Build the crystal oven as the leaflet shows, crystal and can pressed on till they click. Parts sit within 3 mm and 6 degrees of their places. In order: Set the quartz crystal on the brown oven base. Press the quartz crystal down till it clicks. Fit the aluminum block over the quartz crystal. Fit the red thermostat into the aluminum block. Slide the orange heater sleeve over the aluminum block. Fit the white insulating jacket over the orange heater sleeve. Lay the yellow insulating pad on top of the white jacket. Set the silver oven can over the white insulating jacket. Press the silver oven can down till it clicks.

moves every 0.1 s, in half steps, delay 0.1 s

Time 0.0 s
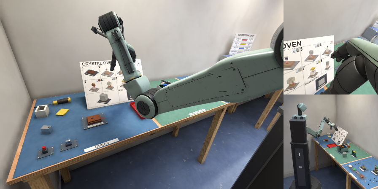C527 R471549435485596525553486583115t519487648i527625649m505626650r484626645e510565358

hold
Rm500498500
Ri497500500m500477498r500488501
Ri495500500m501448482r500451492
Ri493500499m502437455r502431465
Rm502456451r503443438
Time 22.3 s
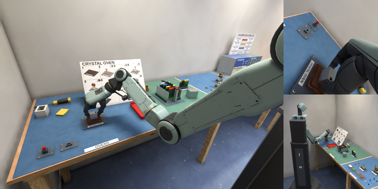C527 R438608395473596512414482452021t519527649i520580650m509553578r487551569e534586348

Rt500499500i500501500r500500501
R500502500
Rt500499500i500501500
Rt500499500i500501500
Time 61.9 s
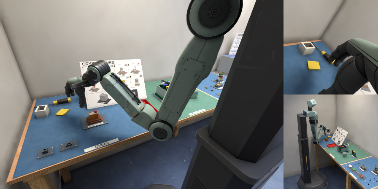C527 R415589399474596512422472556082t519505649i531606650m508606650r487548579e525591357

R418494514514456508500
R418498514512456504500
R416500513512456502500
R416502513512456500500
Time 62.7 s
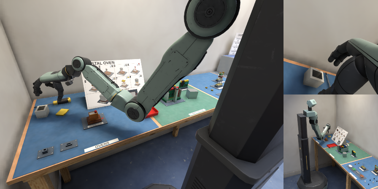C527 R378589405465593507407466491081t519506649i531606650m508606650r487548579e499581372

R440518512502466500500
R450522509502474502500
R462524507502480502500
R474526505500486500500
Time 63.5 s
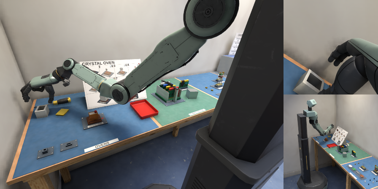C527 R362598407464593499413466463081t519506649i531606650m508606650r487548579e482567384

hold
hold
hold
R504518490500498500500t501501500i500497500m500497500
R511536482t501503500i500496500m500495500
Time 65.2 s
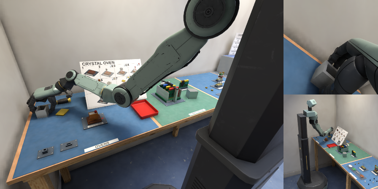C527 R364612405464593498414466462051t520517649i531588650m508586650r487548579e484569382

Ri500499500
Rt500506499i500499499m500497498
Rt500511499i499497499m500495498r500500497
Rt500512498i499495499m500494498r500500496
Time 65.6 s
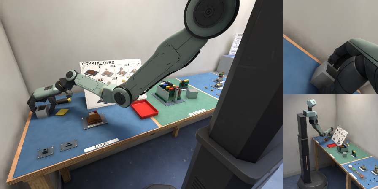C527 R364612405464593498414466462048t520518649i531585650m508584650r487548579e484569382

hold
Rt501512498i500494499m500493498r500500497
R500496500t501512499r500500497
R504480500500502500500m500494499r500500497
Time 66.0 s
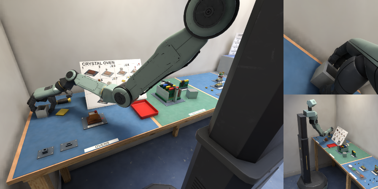C527 R364612405464593498414466462046t519518648i531584650m508584650r487548575e484569382

R510460498500506500500i499495499r500501497
R526454495498514500500r500501497
R540456493498522502500
R550460491498528502500r500501497
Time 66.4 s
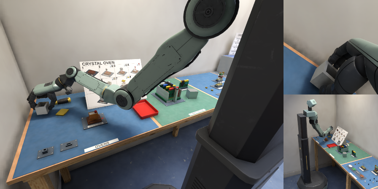C527 R367605404464593500412466467046t520518649i531584650m508583650r487549571e488572380

R558464490496530500500
R566468490496534500500
R574470488494540500500r500502499
R580470488492544502500
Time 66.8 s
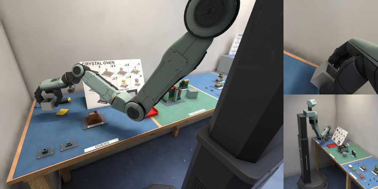C527 R379597403464593506407465489046t520518649i531584650m508583650r487550568e501582372

R582474488490544502500
R584478487490544500500
R584480489490544498500
R582484488490546498500
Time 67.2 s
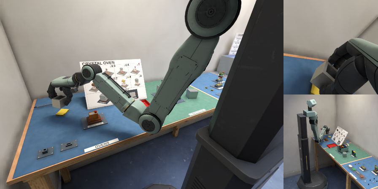C527 R398591400465593511410464523046t520518649i531584650m508583650r487552567e516589362

R582488488494546496500
R582490486496546492500
R578494486500546490500
R572498488502544488500
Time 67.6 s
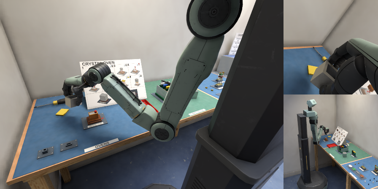C527 R417588398472595517423468554046t520518649i531584650m508583650r487552567e527592356

R564504490506540488500
R554508490508534488500
R544514491508528490500
R534518493508522492500
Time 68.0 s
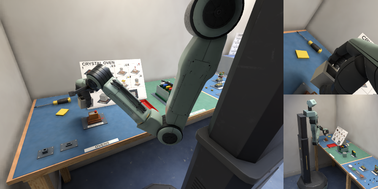C527 R432588396485595527440469574046t520518649i531584650m508583650r487552567e532592352

R524524495506516492500
R514524496502510494500
R506518498
R502510500
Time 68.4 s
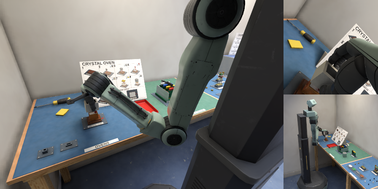C527 R438593395493594533449468580046t520518649i531584650m508583650r487552567e534593351

R500504500
R500502500
hold
hold
hold
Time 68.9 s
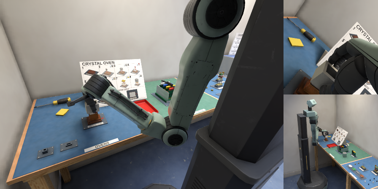C527 R438594395493594533449469580046t520518649i531584650m508583650r487552567e535593351

R500502500502502498500
R500504500
R500504500502500498500
R500504500
R500504500
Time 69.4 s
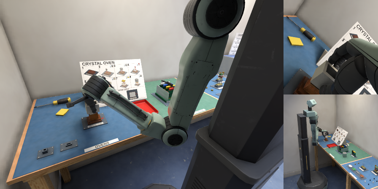C527 R438595396495594534449468580046t520518649i531584650m508583650r487552567e535593351

R500504500
R500508500
R500510500
R500510500
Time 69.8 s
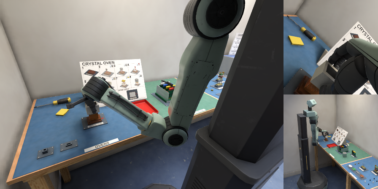C527 R438596395495594534449468580046t520518649i531584650m508583650r487552567e536593351

R502510500
R502510500
R500510500
R498510500
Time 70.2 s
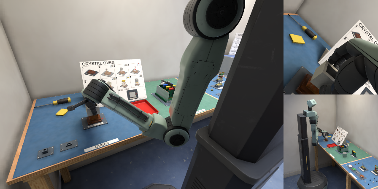C527 R438598396495594534449468580046t520518649i531584650m508583650r487552567e537593351

R500510500
R500510500
R500510500
R500510500
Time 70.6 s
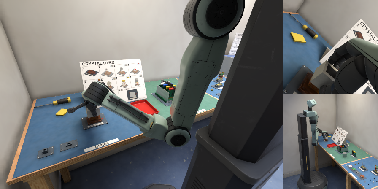C527 R438601396495594534449468580046t520518649i531584650m508583650r487552567e538593351

R500510500
R500508500
R500508500
R502510500
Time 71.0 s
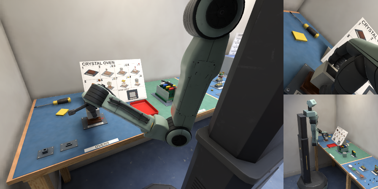C527 R438603396495594534449468580046t520518649i531584650m508583650r487552567e539593351

R502512500
R500510500
R500510500
R500510500
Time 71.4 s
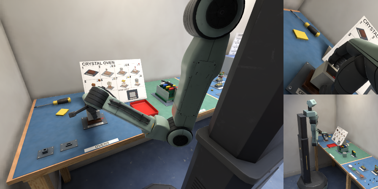C527 R438605396495594534449468580046t520518649i531584650m508583650r487552567e540593351

R500508500
hold
hold
R500502500t501511499i500496500
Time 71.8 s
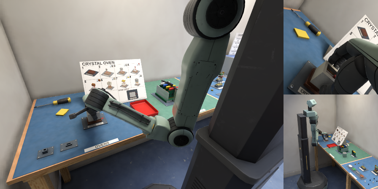C527 R438607396495594534449468580046t520518649i531584650m508583650r487552567e541593351

Rt501505500i500498500m500498500
Rt500499500i500500499m500501500
Ri500500499
Ri500501500
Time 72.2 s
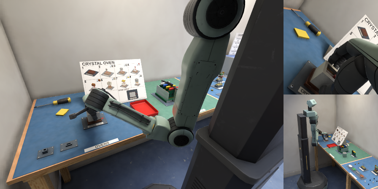C527 R438607395495594534449468580048t520517649i531585650m509584650r487552567e541593351

R500498500t500499500m500501500
R500480500t500498500i500502500m500502500
R500460500t500495500i500506500m500507500r500499502
R498442500t500494500i500511500m500513500r500498506
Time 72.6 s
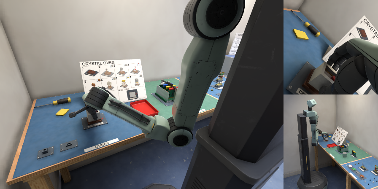C527 R438604396495594534449468580052t520515649i531587650m509586650r487552567e540593351

R496434502498500500500t500492500i500513501m500514500r500499506
R486444508494492504500t500496500i500509500r500499507
R474462513490482508500t500499500r500499506
R457480521488472514500t500502500r500498505
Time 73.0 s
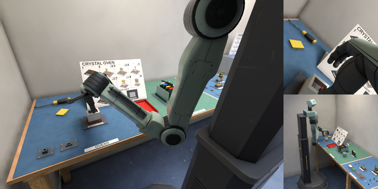C527 R436592396491595531446470579073t520508649i531600650m509601650r487550576e533593352

R443492526487464518500t500503500
R435502528492458516500
R429508528496456512500
R425516528500458508500
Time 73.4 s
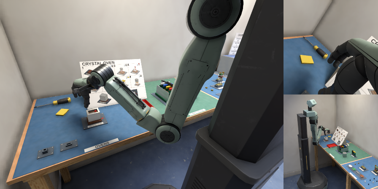C527 R422590401475595518428470563071t520511649i531601650m509601650r487548579e531592354

R423520530504460502500
R423524528504460494500
R425528528502460486500
R429530526501464480500
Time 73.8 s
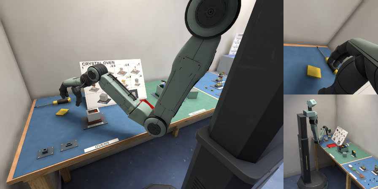C527 R405595407473596511412471537071t520511649i531601650m509601650r487548579e520590361

R435528522499468476500
R445528518495472476500
R455528517495478478500
R464530513495482482500
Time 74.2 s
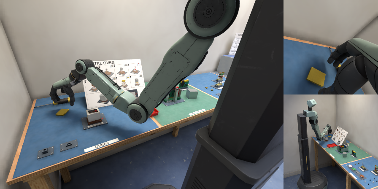C527 R392602412491600504401491514071t520511649i531601650m509601650r487548579e498580374

R474530509494486486500
R484528506496492490500
R490524504498496494500
R496516500
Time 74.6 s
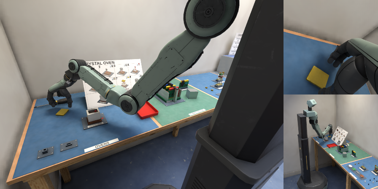C527 R388608414499600501400499507071t520511649i531601650m509601650r487548579e492576378

R500510500
R500506500
hold
hold
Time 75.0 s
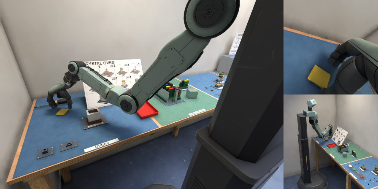C527 R387610414500600500400500506071t520511649i531601650m509601650r487548579e491575378

hold
R498510490498498500500t500503500i500496500m500496500
R499522480t500504500i500495500m500495500
R498526484t500504500i500495500m500495500
R500522494t500504500i500495500m500494500
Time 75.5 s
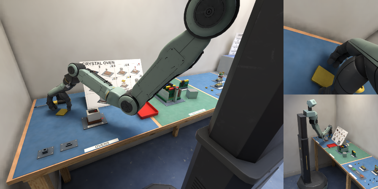C527 R387613411500600500400500506064t520514649i531597650m509597650r487548579e492576377

R500514500t500504500i500495500m500494500
R500510500t500504500i500495500m500494500
Rt500504500i500495500m500494500
Rt500504500i500495500m500494500
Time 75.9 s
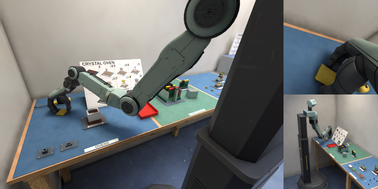C527 R387616411500600500400500506053t520518649i531591650m508590650r487548579e493576376

Rt499504500i500495500m500494500
Rt499505500i500495500m500494500
Rt500505500i500495500m500494500
Rt500500499i500495500m500499499
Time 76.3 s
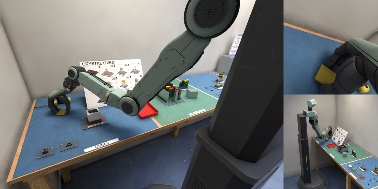C527 R387616411500600500400500506043t519522649i531584650m509584651r487548579e493577376

Rt500504500i500499500m500497499
Rt501509498i499499499m499496498r500501498
Rt501511498i499499499r500500496
Ri499497499m500495498
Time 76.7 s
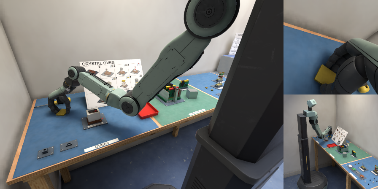C527 R387616411500600500400500506042t520522649i531584650m508583650r487549578e493577376

Rt500509499i500496499r500500497
Rr500500497
R500496500r500500497
R502480500500500502500r500501497
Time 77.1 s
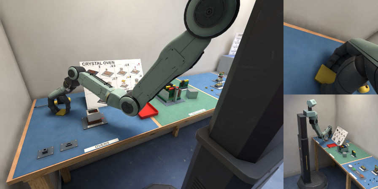C527 R387616411500600500400500506042t520523649i531584649m509583650r487548574e493577376

R508462498502504504500r500501497
R522456493504510510500
R534456489505516518500r500501497
R548458485507524524500
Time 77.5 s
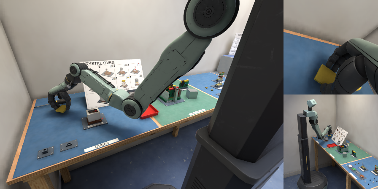C527 R390608410494600502401493511042t520523649i531584649m509583650r487549570e496579375

R561462482507530528500
R569466478503534528500r500502499
R573468478499538524500
R575470478495540518500
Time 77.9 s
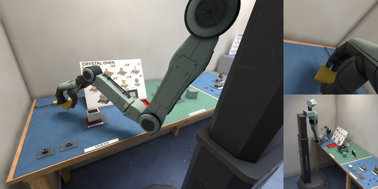C527 R403599406474596509410473533042t520523649i531584649m509583650r487551568e514588364

R575474478492540512500
R575478478488540502500
R573482478486540492500
R567486480484538486500
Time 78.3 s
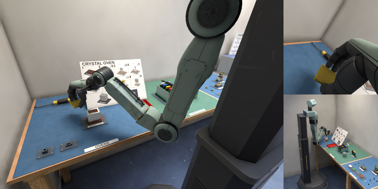C527 R419593401471595511426471560042t520523649i531584649m509583650r487552567e530592356

R559490484483536479500
R550496487485532478500
R542502487487526478500
R534508489489520480500
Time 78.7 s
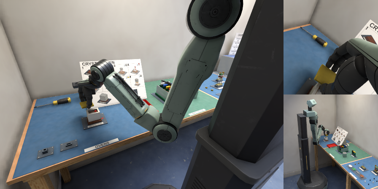C527 R432592397486599505441487580042t520523649i531584649m509583650r487552567e528592355

R526512493493516482500
R516518494494512486500
R510520496496508490500
R506516500
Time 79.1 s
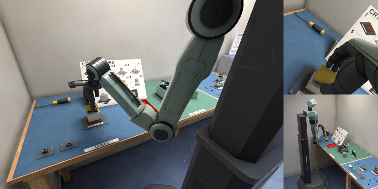C527 R438595396498600501450498586042t520523649i531584649m509583650r487552567e524591355

R502512500
hold
hold
hold
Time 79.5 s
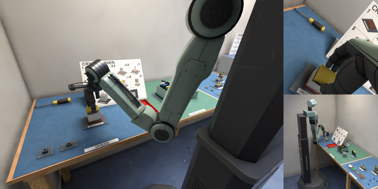C527 R438597396499600501450499587042t520523649i531584649m509583650r487552567e525591355

R500502502498500498500
R500504502
R500504502
R500504500t499509499m499495499
R500504500
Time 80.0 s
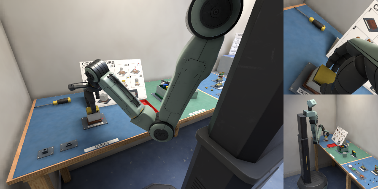C527 R438598396500600500450500587042t520523649i531584649m509583650r487552567e524591355

R500504500
R500504500
R500504500
hold
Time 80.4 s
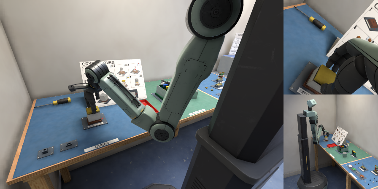C527 R438599396500600500450500587042t519523649i531584649m508583650r487552567e525591355

hold
hold
Rt500505500i500498500m500497500
R500502500t500501500i500499500m500499500
Rt500499500i500501500m500501500
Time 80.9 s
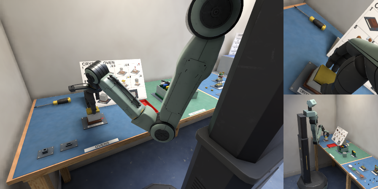C527 R438599396500600500450500587042t519522649i531584649m508583650r487552567e525591355

hold
Rt500499500i500502500m500501500
R500496500m500502500
R502480502t500495500i500505500m500505500r500500501
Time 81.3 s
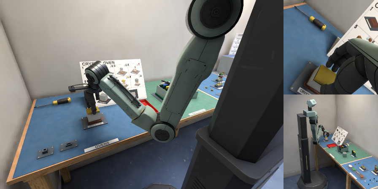C527 R438599396500600500450500587045t519521649i531585650m508585651r487552567e525592355

R506464506t501493499i500509500m500511499r500498505
R519462525502500502500t501491499i500512500m500512499r500499506
R537470545504502504500t501491500i500512500m500512499r500499506
R556476566506504504500t500490500i500511500m500511500r500499506
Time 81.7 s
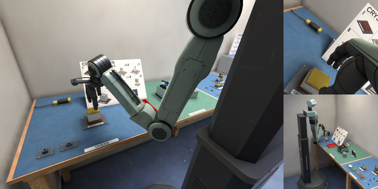C527 R441592400499600501450498587065t519512648i531597650m508597650r487551573e523591356

R570482580508506506500t500491500i500510500m500510500r500498505
R577486586508506506500t500495500r500498504
R581488586510506504500t500499500r500499502
R582490584510508504500
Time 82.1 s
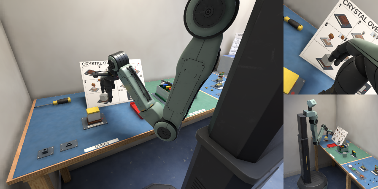C527 R456588418494600506454492589086t519503648i531608650m508608650r487548579e531592357

R582492580510508504500
R582490576510506502500
R584490575510506500500
R588488573508508500500
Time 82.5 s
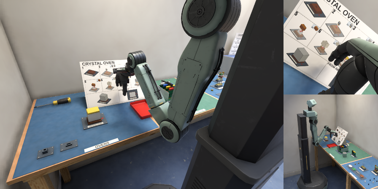C527 R475586436491599513459485590086t519504648i531608650m508609650r487548579e537593356

R590486569508508500500
R594484565508508498500
R598484561508510496500
R602482557508510496500
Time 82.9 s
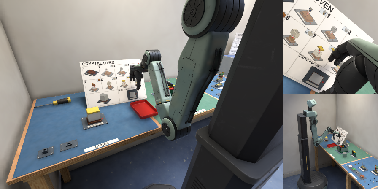C527 R495583451492598518464480591086t519504648i531608650m508609650r487548579e539593358

R604480553508508496500
R607482549506508496500
R609484545504510494500
R611486541504510494500
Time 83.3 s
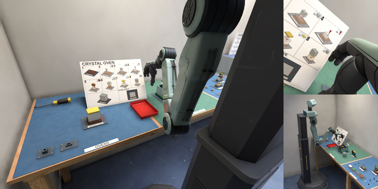C527 R519579463495597523469476592086t519504648i531608650m508609650r487548579e541592363

R613488537504508496500
R615492533504508496500
R617496530502508498500
R617500526502508498500
